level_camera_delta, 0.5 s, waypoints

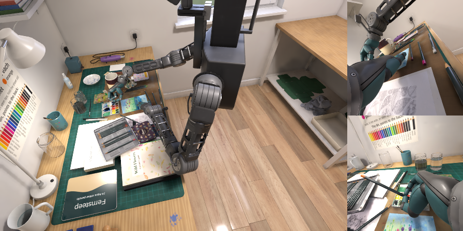R -422 869 908, 12 70 -70, -99 1 -16, 0, tips 18 36 106, 19 53 107, 6 45 62, -10 44 56. L -218 953 875, -14 97 21, 55 26 -80, 21, tips 55 -104 75, 24 -134 108, 4 -146 109, -15 -135 107. Base. Camera 1678, -3 75 67, 100 5 0

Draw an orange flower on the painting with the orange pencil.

R543523530500500500500t502514493i504483485m500499501r500500500 L504513495495500496485t500500500i500511508m500502502r500504503
